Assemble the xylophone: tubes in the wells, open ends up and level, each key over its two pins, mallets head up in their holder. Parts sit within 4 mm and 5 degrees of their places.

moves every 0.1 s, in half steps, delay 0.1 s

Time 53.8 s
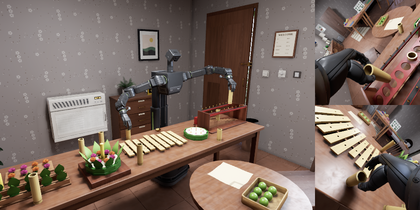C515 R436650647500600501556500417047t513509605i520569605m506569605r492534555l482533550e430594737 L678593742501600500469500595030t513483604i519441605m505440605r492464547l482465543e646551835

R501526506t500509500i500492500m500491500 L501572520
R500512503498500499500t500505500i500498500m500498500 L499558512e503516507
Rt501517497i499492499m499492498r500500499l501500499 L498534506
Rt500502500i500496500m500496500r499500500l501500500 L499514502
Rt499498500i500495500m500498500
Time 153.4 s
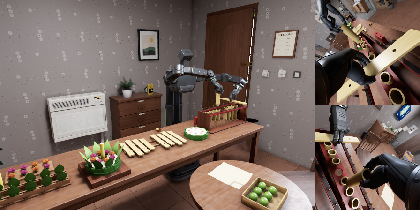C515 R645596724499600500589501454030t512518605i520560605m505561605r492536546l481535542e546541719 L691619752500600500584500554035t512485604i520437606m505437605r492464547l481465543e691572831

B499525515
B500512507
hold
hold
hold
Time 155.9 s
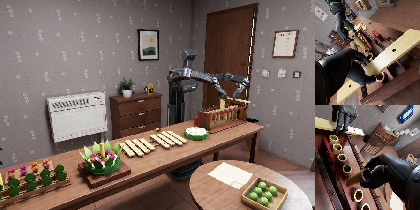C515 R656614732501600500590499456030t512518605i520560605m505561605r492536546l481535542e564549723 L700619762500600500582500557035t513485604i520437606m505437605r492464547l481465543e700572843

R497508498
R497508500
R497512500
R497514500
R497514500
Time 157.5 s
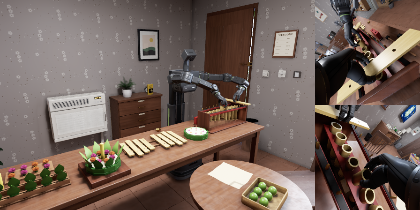C515 R657632731501600501590499456030t512518605i520560605m505561605r492536546l481535542e567558722 L701624761500600500583500555035t513485604i520437606m505437605r492464547l481465543e700574842

R496528502t500504500i500499500m500498500
Rt500499500i500501500m500501500
Rt500499500
Rt500498500i500502500m500502500
Rt500498500i500503500m500502500
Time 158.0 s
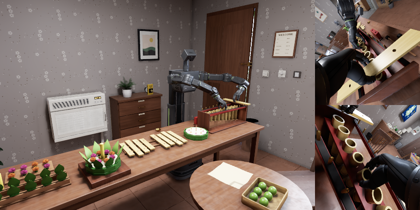C515 R656637731501600501590499456034t512515605i520561605m505562606r492536546l481535542e568563722 L701624761500600500583500555035t512485604i520437606m505437605r492464547l481465543e700574842

Rt500495500i500506500m500506500r500499501l500500501
Rm500504500r500497503l501498502
Rt501497500i500503500r500499504l500499503
Rr500499503l501498505
R497494500t501500500r500500505
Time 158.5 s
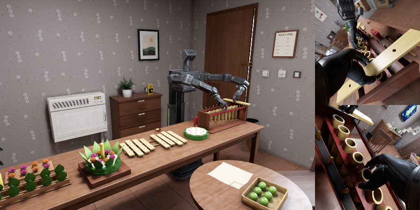C515 R656637731501600501590499456044t512511605i520567605m505567606r492534550l482534545e568563722 L701624761500600500583500555035t512485604i520437606m505437605r492464547l481465543e700574842

R497470500l500500503
R492442497500498500500r500500504l500500502
R473422486500490500500
R445418471500482500500e432444486
R416442453500470500500l500500501e402456480
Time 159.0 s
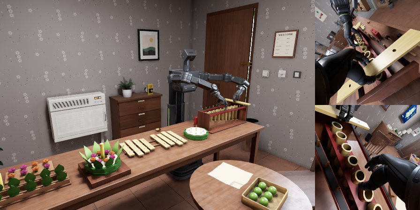C515 R654628730501600500591499459044t513511605i520567605m505567606r492534555l482533549e565558721 L701624761500600500583500555035t512485604i520437606m505437605r492464547l481465543e700574842

R393468439500464500500
R382490431500458500500
R379498429500458500500
R379500429499456502500
R379500432499456502500
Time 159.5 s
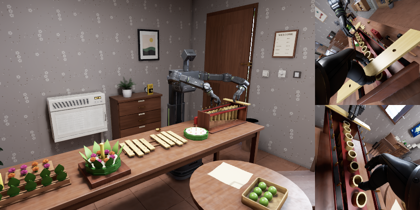C515 R632622716501600500599499486044t513511605i520567605m505567606r492534555l482533550e540554716 L701624761500600500583500555035t512485604i520437606m505437605r492464547l481465543e700574842

R379500432499456502500
R378502431502456501500
R379502429502456501500e425542513
R379502429502456501500e438534515
R380508430500456500500e454526514
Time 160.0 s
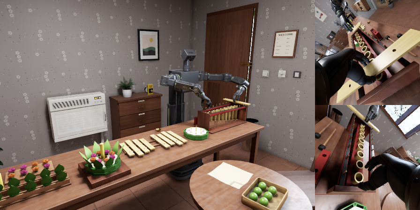C515 R606622700500600500598500519044t513511605i520567605m505567606r492534555l482533550e516563718 L701624761500600500583500555035t512485604i520437606m505437605r492464547l481465543e700574842

R384520433500458500500
R393546439499462502500
R408572447499466502500
R432600462499476502500
R456616476499484502500
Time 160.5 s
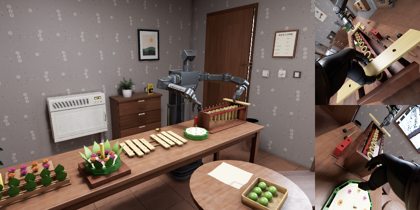C515 R583631686501600500589499546044t513511605i520567605m505567606r492534555l482533550e509570720 L701624761500600500583500555035t512485604i520437606m505437605r492464547l481465543e700574842

R476608488e526540494
R490588497
R496552502
hold
hold
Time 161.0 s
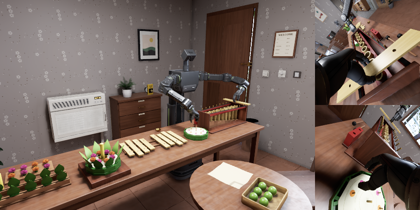C515 R579650683500600500586500551044t513511605i520567605m505567606r492534555l482533550e513579719 L701624761500600500583500555035t512485604i520437606m505437605r492464547l481465543e700574842

hold
R499498502
hold
hold
R500498503
hold
Lt502485497m500509497
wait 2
L499502502
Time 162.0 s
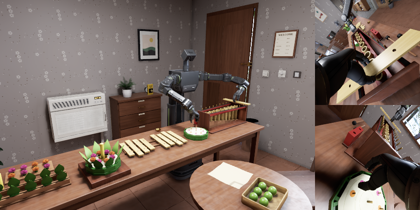C515 R579651684500600500586500550044t513511605i520567605m505567606r492534555l482533550e513579719 L701624761500600500583500555035t512485604i520437606m505437605r492464547l481465543e700574842

L500506503499498502500
L500510503
L500514503
L498516503
L498516503
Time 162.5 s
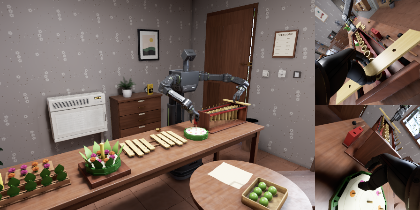C515 R579651684500600500586500550044t513511605i520567605m505567606r492534555l482533550e513579719 L701625761499600499583501556035t513485604i520437606m505437605r492464547l481465543e700575842

L498510503
L499504502
hold
hold
L499512502t500485498m500508498
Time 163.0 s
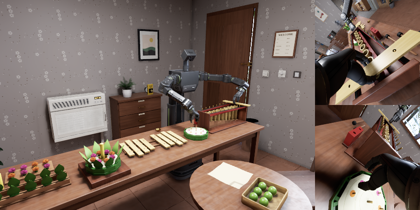C515 R579651684500600500586500550044t513511605i520567605m505567606r492534555l482533550e513579719 L701628761499600499583501556035t513485604i520437606m505438605r492464547l481465543e700576842

L499524502t500489499i500506499m500506499
L499522502t500496500i500502500m500502500
Lt501500500i500499500m500499500
Lt500501500i500498500m500499500
Lt500501500i500498500m500498500
Lt500501500i500498500m500498500
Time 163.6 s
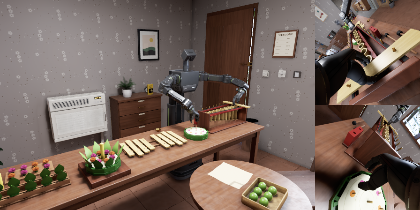C515 R579651684500600500586500550044t513511605i520567605m505567606r492534555l482533550e513579719 L701631761499600499583501556039t513487605i520436606m505436605r492464547l481465543e700577842

hold
Lt500502500
L499496502t500502499
L498476503
L493452500t500502499
L470434484t500499500i500499500r500501502l500500501e502468484
L444432465500502500500r500502505l501502504e498466472
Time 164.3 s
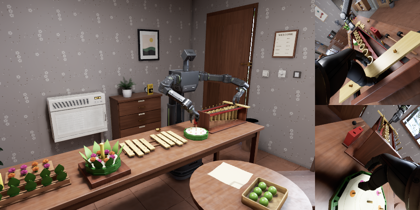C515 R579651684500600500586500550044t513511605i520567605m505567606r492534555l482533550e513579719 L701628761499600499583501556042t513489604i520434606m505434605r492464547l481465543e700576842

R499498502 L416454446r500500504l500501503
L398482433501504498500r500501503l501502505
L389502429r500500502l500500503
L385506426500504500500
L385508426r500500502l500500501e474498418
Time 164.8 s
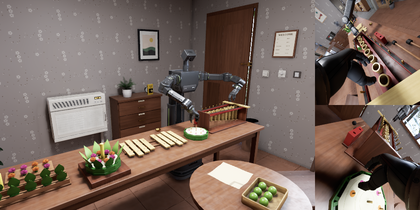C515 R579651684500600500586500550044t513511605i520567605m505567606r492534555l482533550e513579719 L684620749500600500584500554041t513488604i520433606m505434605r492466552l482467548e698572833

L384508428499504502500l500500501
L386508429r500500502
L387506428500504500500l500500501
L387508428r500500502l501501501
L390508430498502499500e441500410
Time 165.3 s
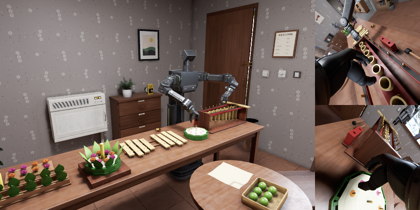C515 R579651684500600500586500550044t513511605i520567605m505567606r492534555l482533550e513579719 L659622732500600501585500552041t513488604i520433606m505434605r492466554l482466549e692572815

L407506441498502499500
L427504454
L457502474
hold
hold
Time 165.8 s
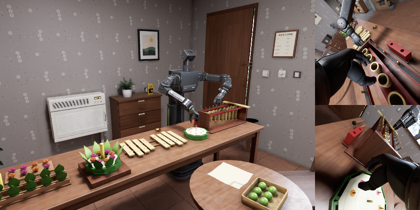C515 R579651683500600500586500550044t513511605i520567605m505567606r492534555l482533550e513579719 L640623719501600501586499551041t513487604i520433606m505434605r492466556l483467550e681572799

hold
hold
hold
hold
L502498504
hold
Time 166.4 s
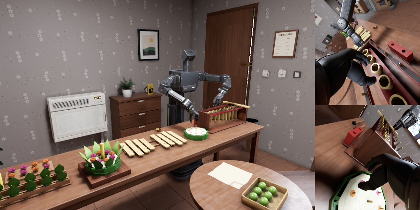C515 R579651683500600500586500550044t513511605i520567605m505567606r492534555l482533550e513579719 L639623719500600501586499551041t513487604i520433606m505434605r492466556l483467550e681572799

hold
L502498504
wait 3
L500500503 B500498500
B500494500
B500486500
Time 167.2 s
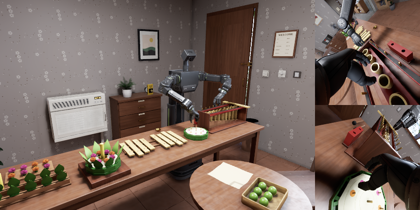C515 R579651683500600500586500550044t513511605i520567605m505567606r492534555l482533550e512579719 L640623719500600501586499551041t513487604i520433606m505434605r492466556l483467550e681572799

B500478500
B500471499
B500465499
B500458499
B500452499
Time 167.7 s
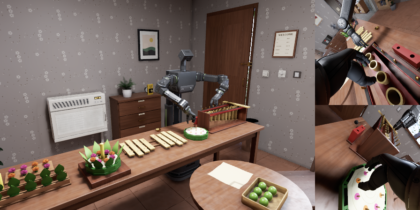C515 R569651677500600500586500550044t513511605i520567605m505567606r492534555l482533550e502579712 L630623712500600501586500551041t513487604i520433606m505434605r492466556l483467550e671572792

B500447499
B500443499
B500440499
B500437499
B500435499
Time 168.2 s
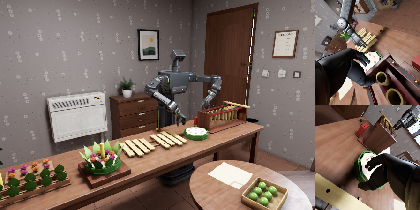C515 R545651661500600500587500550044t513511605i520567605m505567606r492534555l482533550e478579696 L605623696500600501586499550041t513487604i520433606m505434605r492466556l483467550e647572776

B499434499
B499433499
B500434499
B500435499
B500438499
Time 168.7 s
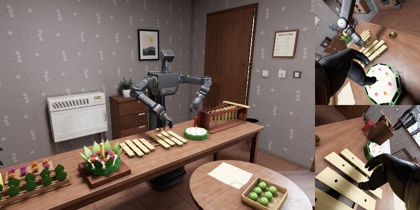C515 R515651641500600500587500550044t513511605i520567605m505567606r492534555l482533550e449579677 L575623676500600501587499550041t513487604i520433606m505434605r492466556l483467550e617572756

B500440499
B500445499
B500449499
B500455499
B500460499
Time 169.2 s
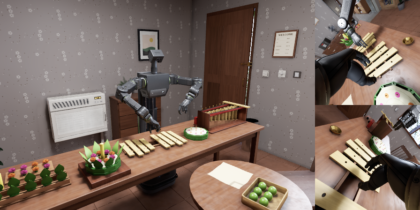C515 R488651624500600500587500549044t513511605i520567605m505567606r492534555l482533550e423579660 L549623659500600501587499550041t513487604i520433606m505434605r492466556l483467550e592572739

L502498504 B500467499
B500474500
B500481500
B500488500
hold
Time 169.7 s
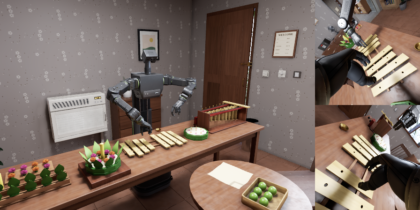C515 R474651615500600500587500549044t513511605i520567605m505567606r492534555l482533550e409579651 L535623649500600501587499550041t513487604i520433606m505434605r492466556l483467550e578572730

hold
hold
hold
hold
hold
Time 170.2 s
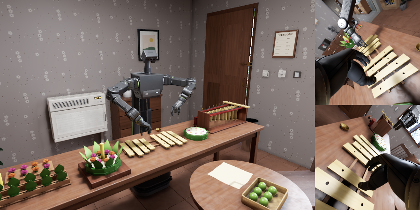C515 R474650615500600500587500549044t513511605i520567605m505567606r492534555l482533550e408579651 L535623649500600501587499550041t513487604i520433606m505434605r492466556l483467550e577572729

hold
hold
R502502504 L502502504
R511526505 L502520504
R517554507500498500500 L502546504
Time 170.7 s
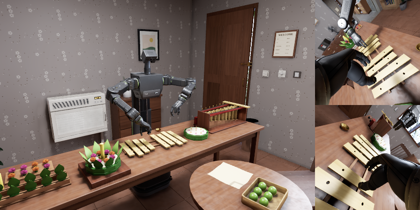C515 R474651615500600500587500549044t513511605i520567605m505567606r492534555l482533550e408579651 L535623649500600501587499550041t513487604i520433606m505434605r492466556l483467550e577572729

R517572507 L505576506
R514572505 L508598506
R507548505 L510612507e487560498
L510616507e483562500
L507614507497500500500e480560498
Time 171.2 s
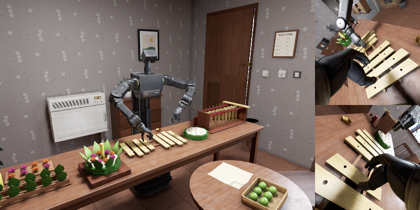C515 R477664615500600500587500550044t513511605i520567605m505567606r492534555l482533550e414587650 L536640649500600501587499549041t513487604i520433606m505434605r492466556l483467550e576582729

L507608507
R500498503 L505592506
L505570503
L500540503
hold
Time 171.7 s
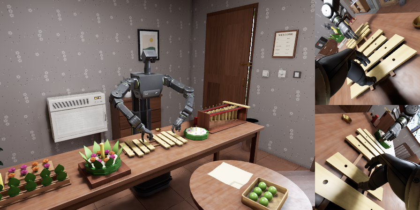C515 R476665615500600500587500550044t513511605i520567605m505567606r492534555l482533550e414587650 L537662650500600500587500549041t513487604i520433606m505434605r492466556l483467550e571594728

L500502503
hold
hold
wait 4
R500510503 L500510503500498500500
R498522503 L500522503
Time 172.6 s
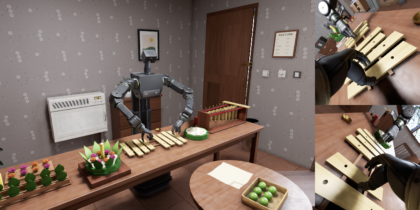C515 R476665615500600500587500550044t513511605i520567605m505567606r492534555l482533550e414587650 L537665650500600500587500549041t513487604i520433606m505434605r492466556l483467550e570596728

R498532503 L498530503
R499530502 L498530503
R500520503
L500508503
Lm500499500
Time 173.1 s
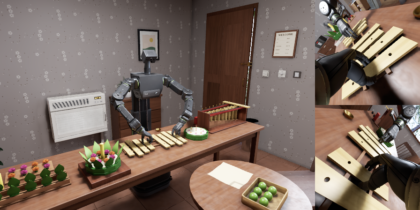C515 R476671615500600500587500550043t513511605i520567605m505567606r492534555l482533550e416590651 L537670650500600500586500550041t513488604i520433606m505435605r492466556l483467550e568599728

Rt500503499i500497500m500496499 Lt500497500i500503499m500502500
Rt500505500i500495500m500494500 Lt500498500i500502499m500501500
Rt500505500i500495500 Lt500493500i500504500m500503500r500500499l500500499
Rt500501500i500499500m501500500 Lt500487498i500505499m500505499r500500497l500500498
Rt500507499i500498500m500498499l501500499 Lt501485497i499507499m500507498
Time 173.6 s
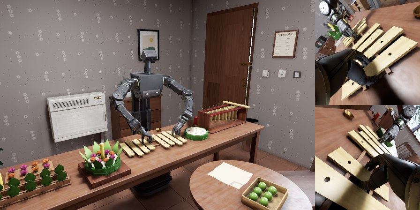C515 R476671615500600500587500550038t513513605i520563605m505563606r492534555l482533550e416591651 L537670650500600500587500550037t513486604i520436605m505436605r492466555l483467550e568599728

Rt501513498i499496499m500495498r500500497l501500498 Ll501500498
R500496503t501516497i499494499m500493498e507494497 L500496503t501486497i499508499m499508498r500500498l501500498
R504478505t501514497i499493499l500500498 L502476504r500500498
R513456509t501515497i500491499m500491498r500500498l500500498 L504450505r500500498l500500498
R539440525r500500498 L510416510e536448511
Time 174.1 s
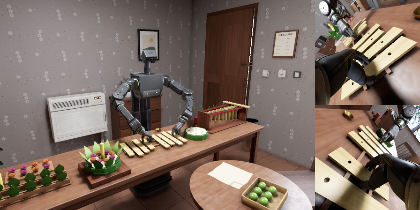C515 R476669615500600500587500550035t513516604i520564605m505564605r492534552l482533548e416590650 L537669650500600500587500550035t513484604i520436605m505436605r492466552l483467547e568599728

R567436545r500500498l501500498 L522392518r499500498l500500498e548434522
R589436558500498500500 L545386534500498500500e559432537
R600436563r500500498l500501498 L564394548e564440555
R605434567501496498500 L584412562500498500500r500499498l500499499e565450568
R603434565 L596426568500498500500e559464576
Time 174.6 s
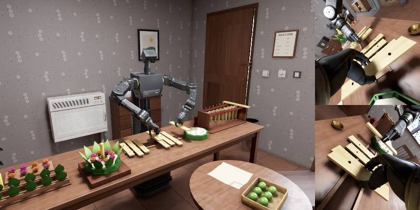C515 R490657624500600500586500551035t513515604i520563606m505563605r492534550l483533545e417582649 L544649654500600500586500551035t513484604i520436605m505436605r492466550l483467545e580586734

R603434565r499501498l500501499 L605436574e553472581
R601434564500498500500 L606442575502496501500e546474584
R600436566 L608444576r500499499l500499499e539474579
R600436566500496500500 L608444576e533474575
R601436564 L606444575500498500500e527478573
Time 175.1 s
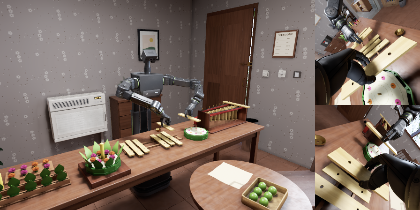C515 R515642639500600500585501552035t513515604i521563606m505563605r491535548l482535544e429574646 L568633671500600499585500553035t513484604i520436605m505436605r492465548l482466543e591578753

R601436564 L606444575500496500500e522478569
R600434563501498498500 L606444575e517480563
R600434563 L602446574e512480555
R600434563501496498500 L587452564503498500500
R597438561e592470526 L567464550
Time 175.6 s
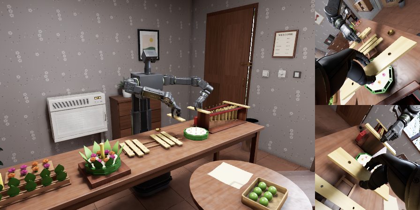C515 R538628653500600500584500554035t513515604i521563606m505563605r491535548l482535544e446566648 L591622687500600499584501555035t513484604i520436605m505437605r492465547l482465543e596573769

R582448553 L541476529
R562458541 L518488513
R534474524
Lt500486498r500499499
hold
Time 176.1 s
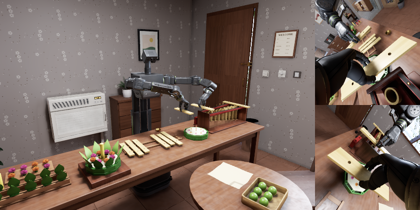C515 R553618663500600500584500555035t513515604i521563606m505563605r491535548l482535544e462561653 L598618692500600500583500555035t513484604i520436605m505437605r492465547l482465543e597572773

hold
hold
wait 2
L494498501
R493500500 L493498500
hold
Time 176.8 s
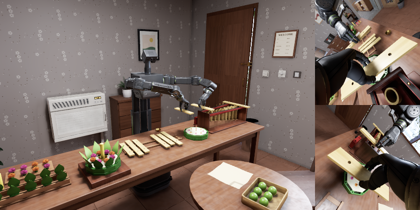C515 R553618663500600500584500555035t513515604i521563606m505563605r491535548l482535544e462561653 L598618692500600500583500555035t512485605i520437605m505437605r492464547l482465543e597572773

hold
hold
R497498500
Rt502516497r500501499l500500499
B500502500
B500508500
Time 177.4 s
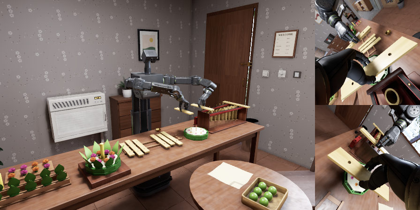C515 R553619663500600500584500555035t513515604i521563606m505563605r491535547l482535543e461561653 L598618692500600500583500555035t512485605i520437605m505437605r492464547l482465543e597572773

B500518500
B500529500
B500539501
B500547501
B500554501
